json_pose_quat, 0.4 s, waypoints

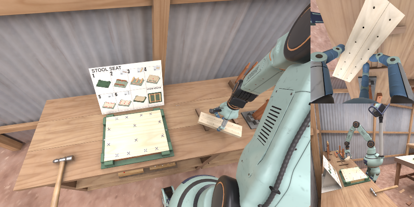R 331 -215 895, 0 0 -100, 84 -54 0, 52, tips 0 -54 147, 14 20 142, -13 20 142. Base. Head -10 54. Camera 42 198 1552, 58 -10 -81, -17 -99 0
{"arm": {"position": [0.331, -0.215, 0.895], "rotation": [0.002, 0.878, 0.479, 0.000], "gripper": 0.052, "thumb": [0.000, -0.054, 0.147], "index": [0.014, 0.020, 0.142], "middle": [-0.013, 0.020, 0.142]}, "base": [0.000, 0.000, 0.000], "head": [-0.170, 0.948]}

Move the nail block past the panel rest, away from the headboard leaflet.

{"arm": {"position": [0.290, -0.199, 0.894], "rotation": [-0.002, 0.766, 0.642, 0.000], "gripper": 0.037, "thumb": [0.000, -0.028, 0.143], "index": [0.010, 0.005, 0.138], "middle": [-0.010, 0.005, 0.137]}}
